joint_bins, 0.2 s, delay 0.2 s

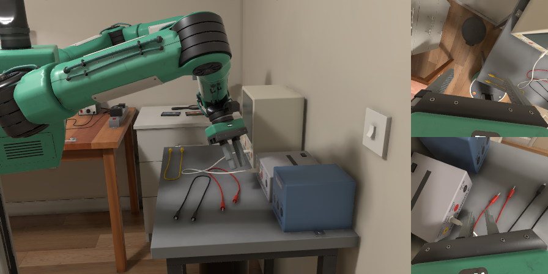R joints 110 27 -123 104 -95 88 -33, 588 -211 83, 15 -48 -86, -96 -29 -1, 24. L joints 107 42 -93 88 -78 99 -134, 638 255 252, 0 0 -100, 0 -100 0, 110. Torso joints 550. Base. Camera 190 -1093 470, 31 90 -30, 94 -33 -2

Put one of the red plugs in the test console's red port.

126 130 129 122 139 134 148 56 128 128 128 128 128 128 128 255 128 128 128 128
